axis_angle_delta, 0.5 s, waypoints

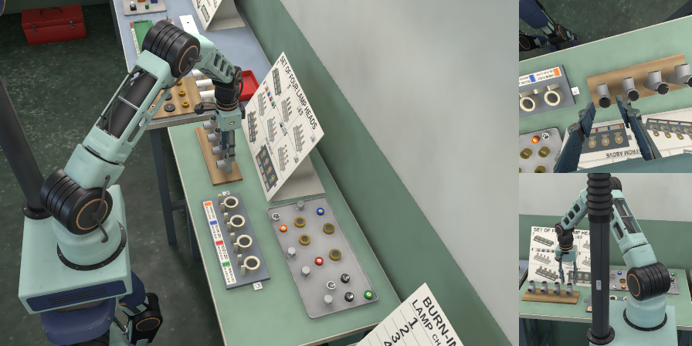R 421 381 108, 0 0 -100, -7 100 0, 48. Base. Camera 203 -697 1182, 20 65 -73, 97 -25 4

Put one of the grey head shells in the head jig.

position: 0.0 -0.2 -2.9; rotation: -0.03 0.00 -1.00 1.0
